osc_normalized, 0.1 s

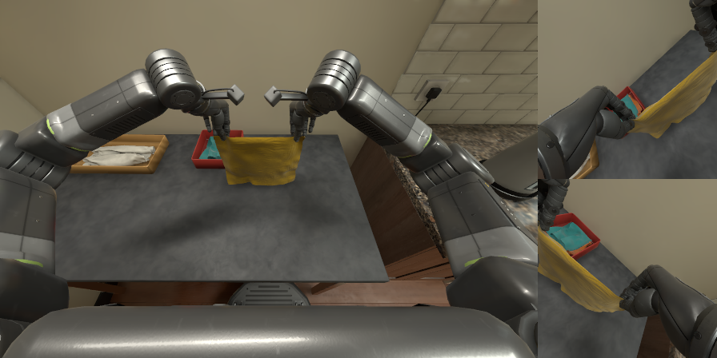R 487 -78 253, 0 0 -100, 99 16 0, 0, tips 15 38 125, 20 51 126, 5 51 126, -12 47 122, -28 49 109. L 489 132 252, -1 -1 -100, -99 16 1, 0, tips 14 -39 124, 22 -50 126, 5 -50 125, -12 -47 122, -28 -49 109. Base. Head 0 53. Camera 69 1 593, 60 0 -80, 0 -100 0

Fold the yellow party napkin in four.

[0.020, 0.014, 0.046, 0.000, 0.000, 0.000, 1.00, 0.000, 0.000, 0.000, 0.000, 0.000, 0.000, 0.000, 0.000, 0.000, 0.000, 0.000, 0.000, 0.000, 0.000, 0.000, 0.026, 0.017, 0.042, 0.000, 0.000, 0.000, 0.99, 0.000, 0.000, 0.000, 0.000, 0.000, 0.000, 0.000, 0.000, 0.000, 0.000, 0.000, 0.000, 0.000, 0.000, 0.000, 0.000, 0.000, 0.000, 0.000, 0.000]
